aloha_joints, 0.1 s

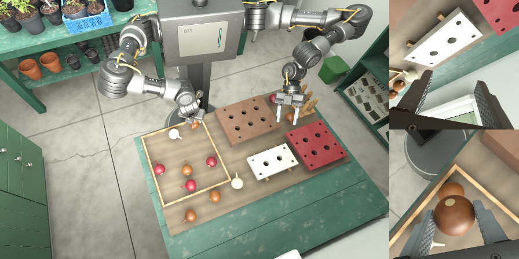R joints 108 17 -115 116 -55 21 -146, 397 -82 123, -26 14 -96, 42 91 2, 51. L joints 117 60 -119 138 -54 -35 115, 514 308 196, 69 -15 -71, 55 75 37, 58. Torso joints 779. Base. Camera 963 -170 1068, -47 8 -88, 16 99 0
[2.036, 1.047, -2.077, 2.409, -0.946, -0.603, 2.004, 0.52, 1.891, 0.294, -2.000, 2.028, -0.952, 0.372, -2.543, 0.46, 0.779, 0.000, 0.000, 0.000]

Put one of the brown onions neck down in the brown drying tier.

[2.034, 1.048, -2.077, 2.408, -0.944, -0.604, 2.001, 0.52, 1.824, 0.253, -1.972, 1.913, -0.853, 0.487, -2.503, 0.39, 0.780, 0.000, 0.000, 0.000]
